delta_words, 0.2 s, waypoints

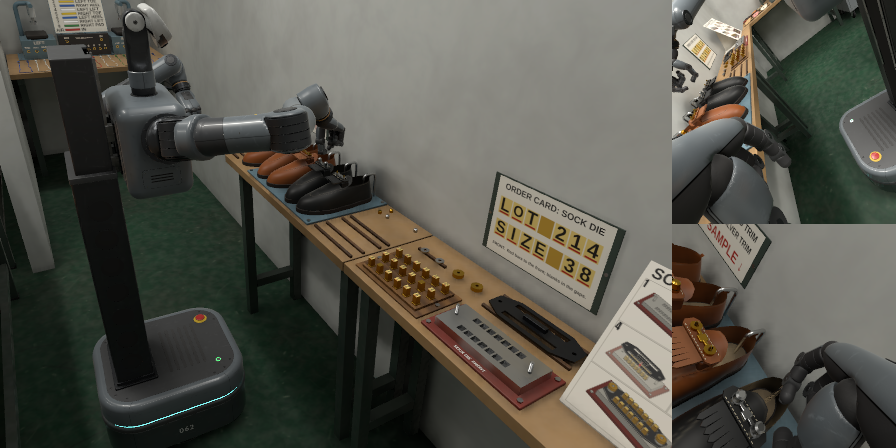R -7 571 1526, 1 100 -1, 55 0 83, 11, tips 17 27 107, 26 65 108, 6 44 67, -13 41 60. L -528 609 1832, 2 100 1, -64 0 77, 45, tips 17 -4 124, 27 -88 125, 6 -44 75, -13 -40 66. Base. Camera 1485, 2 48 88, 100 -3 0

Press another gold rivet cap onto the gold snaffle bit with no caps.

R right 9 up 42 near 15 tipright 1 open 1t501500500i500502500m500500506r500499506 L right 0 close 1t500500500i500500500m500500500r500500500 B500500500
